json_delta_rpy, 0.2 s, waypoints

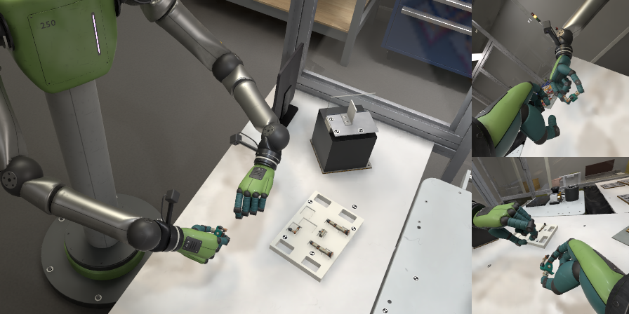R 634 101 87, -34 65 -68, 89 45 -2, 20, tips 14 23 124, 14 71 125, 6 45 62, -10 43 56, -22 42 51. L 650 173 121, 38 -37 -84, -37 78 -51, 12, tips 17 -28 106, 18 -66 107, 6 -44 74, -10 -40 66, -21 -39 59. Camera 1221 -334 1241, -51 41 -76, 57 82 6

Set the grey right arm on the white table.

{"right": {"position": {"x": 0.6, "y": 7.9, "z": -7.6}, "rotation": {"roll": -8.0, "pitch": -2.7, "yaw": -0.8}, "grip": 0.05, "thumb": {"thumb_x": 0.9, "thumb_y": 16.1, "thumb_z": -3.5}, "index": {"index_x": 2.5, "index_y": -17.2, "index_z": -4.2}, "middle": {"middle_x": 0.0, "middle_y": -0.8, "middle_z": 0.5}, "ring": {"ring_x": -0.1, "ring_y": 0.3, "ring_z": -0.1}, "little": {"little_x": 0.6, "little_y": -0.4, "little_z": 0.8}}, "left": {"position": {"x": 10.1, "y": 22.2, "z": -2.3}, "rotation": {"roll": 4.4, "pitch": 2.3, "yaw": -1.4}, "thumb": {"thumb_x": -0.1, "thumb_y": 0.0, "thumb_z": 0.0}, "index": {"index_x": 0.2, "index_y": 0.2, "index_z": -0.1}, "middle": {"middle_x": 0.0, "middle_y": 0.0, "middle_z": 0.1}, "ring": {"ring_x": 0.0, "ring_y": 0.0, "ring_z": -0.3}, "little": {"little_x": 0.5, "little_y": 0.7, "little_z": -0.5}}}
